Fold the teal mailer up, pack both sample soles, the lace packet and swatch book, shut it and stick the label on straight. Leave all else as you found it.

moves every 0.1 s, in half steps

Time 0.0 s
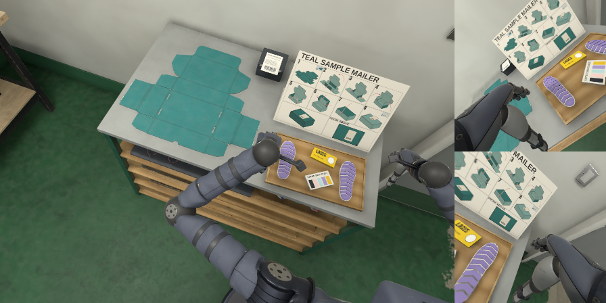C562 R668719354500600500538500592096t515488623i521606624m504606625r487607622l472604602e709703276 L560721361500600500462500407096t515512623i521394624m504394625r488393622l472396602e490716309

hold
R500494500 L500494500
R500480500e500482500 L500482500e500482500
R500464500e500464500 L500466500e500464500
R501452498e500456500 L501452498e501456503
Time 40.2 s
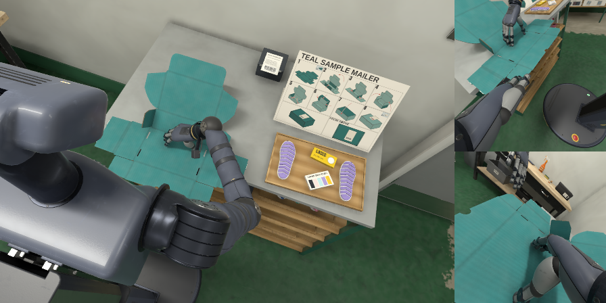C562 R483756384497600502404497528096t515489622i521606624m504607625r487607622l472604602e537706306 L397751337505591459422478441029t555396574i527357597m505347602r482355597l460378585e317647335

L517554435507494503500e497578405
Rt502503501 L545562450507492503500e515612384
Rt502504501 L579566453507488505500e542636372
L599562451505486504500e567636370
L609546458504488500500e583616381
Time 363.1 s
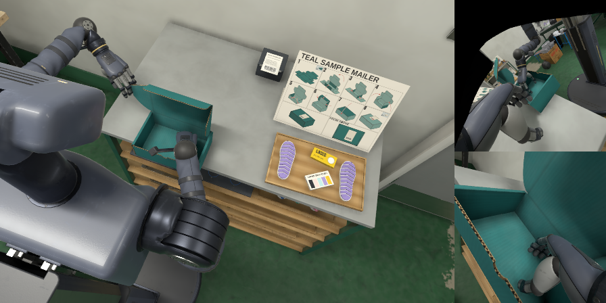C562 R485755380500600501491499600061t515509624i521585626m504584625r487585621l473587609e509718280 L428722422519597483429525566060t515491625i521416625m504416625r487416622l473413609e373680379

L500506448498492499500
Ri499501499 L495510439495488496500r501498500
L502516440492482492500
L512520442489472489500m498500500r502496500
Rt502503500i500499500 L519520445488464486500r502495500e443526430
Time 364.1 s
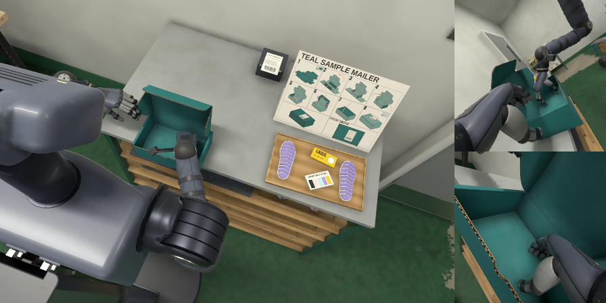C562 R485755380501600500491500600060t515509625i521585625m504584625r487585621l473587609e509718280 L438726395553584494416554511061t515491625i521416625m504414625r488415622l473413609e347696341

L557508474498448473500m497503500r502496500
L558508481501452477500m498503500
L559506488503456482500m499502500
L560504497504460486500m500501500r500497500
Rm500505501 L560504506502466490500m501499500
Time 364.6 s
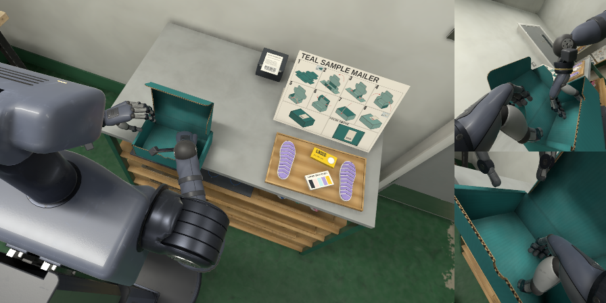C562 R485755380501600501491500600060t515509625i521585626m504584625r487585621l473587609e509718280 L454727390566572522432569477060t515491625i521416625m502417625r489414622l473413609e354706318

L557502520502474496500r499498500
Ri501499499 L549500534500480500500m501499500
L539500547
L531504550r499498500
Rt502502500 L517504536
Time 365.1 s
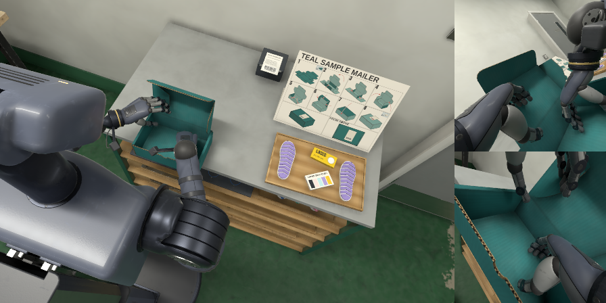C562 R485755380501600500491500600060t515510625i522584625m504585625r487585621l473587609e509718280 L465727398563571532437571468060t515491625i521416625m503416625r488414622l473414609e364711323

Ri499501501 L506504511r499499500l499499500
L497502486499498502500r499499500
Rm499505502 L492500468
L488500458498500504500r500501500
L483502454496502505500
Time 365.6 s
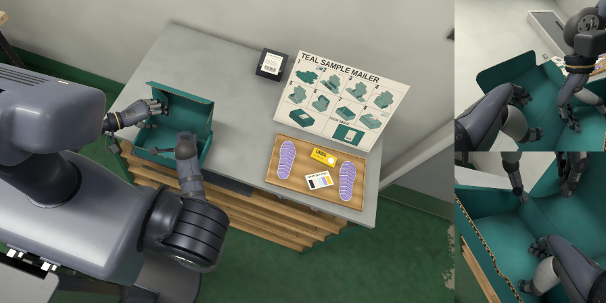C562 R485755380500600501491499600060t515509624i521584626m504585625r487585621l473587609e509718280 L465726394562571533437570467060t515491625i521416625m503416625r487414621l472413609e362711318

L476502449494502508500
L470504444495502511500
L453506441490506518500
L438508447488510523500e452468460
Rm500505501 L434506472488514528500e449466493
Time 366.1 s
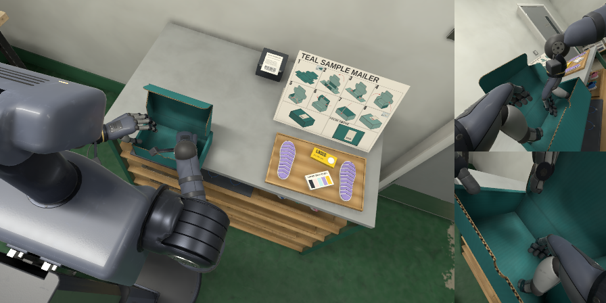C562 R485755380500600501491499600060t515509624i521584626m504585625r487585621l473587609e509718280 L453727378553581525426558466060t515491625i521416625m503416625r487415621l472413609e352705305

Ri500500499 L436500497488518528500
L429494518490526528500
L420492529491534531500
Rt502501500 L413488537490540533500e438426600
Ri500500501 L413482541492542529500e458432589
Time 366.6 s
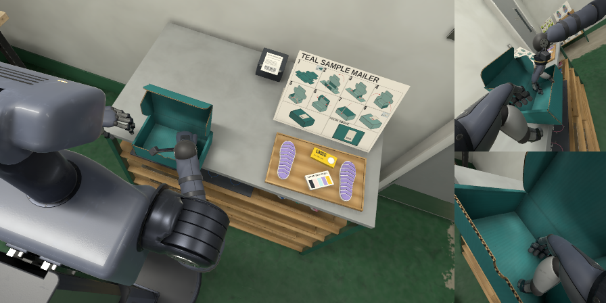C562 R485755380501600500491500600060t515509624i521584625m504585625r487585621l473587609e509718280 L431726380531595506406532485060t515491625i521416625m504416625r488415621l472413609e334689324

L446486529497528518500
Rt502502501 L484494513
hold
Ri500501500 L501502503
R501522498
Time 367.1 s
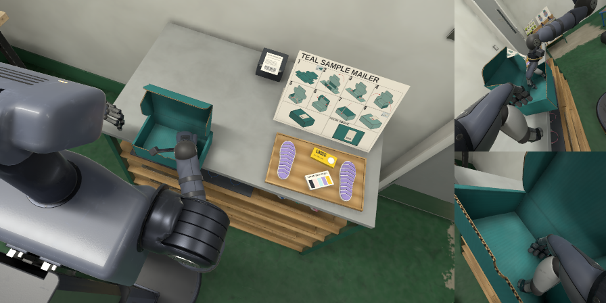C562 R485755380500600501491499600060t515510624i521584626m504585625r487585621l473587609e509718280 L423724383524597502403524496060t515491625i521416625m504416625r487415621l472413609e332684330

R504506502498504499500e510502502
R499490506500510500500e518500508
R480490517512530498500t501500500e495500507
R453498523523546497500t499499500m500498500e464500504
R441506525528548497500m500496499e449502507
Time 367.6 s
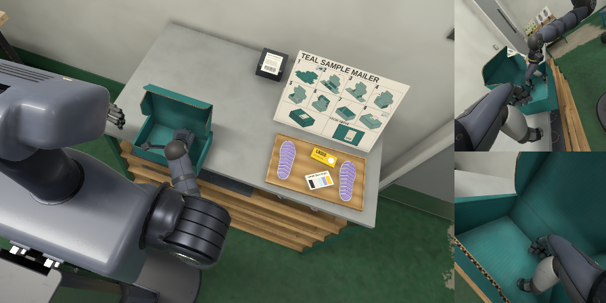C562 R481754384503600508512492599062t516510625i521585625m504589626r487585621l473587609e508718282 L424724383524597501403524496060t515491625i521416625m504416625r487415621l472413609e331684330

R444508528526542496500t499499500m500496499e455500520
R472514536516526498500t503500500e483498534
R500518546t508500500e504496541
R519522558t510503501e506494546
R527522570t511508501e504492552
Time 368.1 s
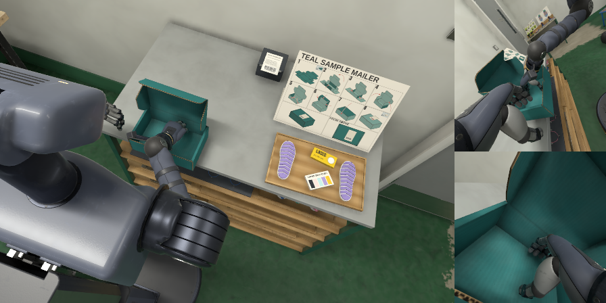C562 R476753395506598518531481593068t510501624i521585625m504585625r487585621l473587609e503717292 L423724383524597502403524496060t515491625i521416625m504416625r487415621l472413609e331684330

R528522573t510511501e512488557
R528522573t508513501e528482562
R527522559t506515500e523484549
R522520540t504517500e511492526
R509508504t502518500
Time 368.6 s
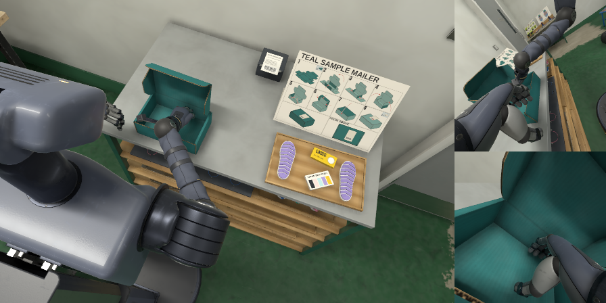C562 R480754410505598517531482593066t520503624i521585625m504585625r487585621l473587609e507713307 L423724383524597502403524496060t515491625i521416625m504416625r487415621l472413609e331684330

R501492472503502497500t500517500
R510464446492500503500t498509500e525508467
R523436425480500507500t496496500e547500477
R530412426477504508500t496491500e531500487
R530402435480508507500t497491500
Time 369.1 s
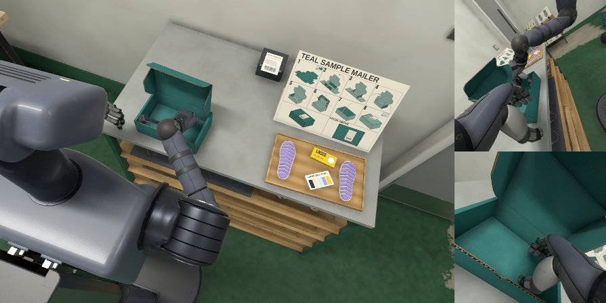C562 R485741396502600507534493594055t517515624i521585625m504585625r488585621l473587609e514714301 L424724383524597501403524496060t515491625i521416625m504416625r487415621l472413609e331684330

R534422441485512504500t498494500
R539452438490518502500
R553476431496524500500
R566488426498530499500
R579494421498536499500
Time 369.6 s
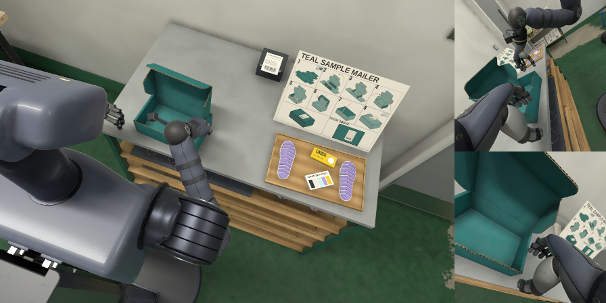C562 R498729378500600500552500586061t515509624i521585625m504585625r488585621l473587609e517716291 L423724383524597501403524496060t515491625i521416625m504416625r487415621l472413609e331684330

R589496418498542499500e524502430
R600498414498548499500e528498425
R603498416500548500500
R567498446500530500500
R524500480498512499500
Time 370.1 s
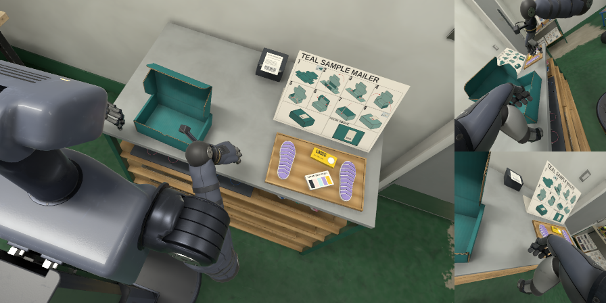C562 R521728358500600501580500560061t515509624i521585625m504585625r488585621l473587609e522716273 L424724383524597501403524496060t515491625i521416625m504416625r487415621l472413609e332684330

hold
hold
hold
hold
R502498496
